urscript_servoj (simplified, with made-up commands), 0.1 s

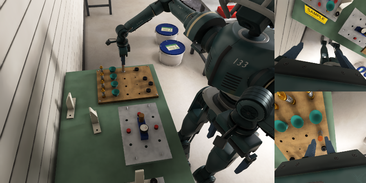R joints 54 96 -81 93 -88 62 12, 309 -574 86, 0 0 -100, -25 -97 0, 30. L joints 106 68 -77 129 -67 107 -115, 315 259 353, 0 0 -100, 0 -100 0, 110. Torso joints 486. Base. Camera 675 425 902, -30 -63 -72, -91 41 2
right: servoj([0.9373, 1.6693, -1.4169, 1.6213, -1.5368, 1.0903, 0.2023])
right: rq_move(186)
left: servoj([1.8530, 1.1872, -1.3484, 2.2468, -1.1712, 1.8702, -2.0064])
left: rq_move(0)
set_torso([0.486])
set_base([0.000, 0.000, 0.0000])

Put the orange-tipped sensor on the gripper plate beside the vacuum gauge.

right: servoj([0.9304, 1.6614, -1.4230, 1.6134, -1.5374, 1.0775, 0.2022])
set_base([0.000, 0.000, 0.0001])
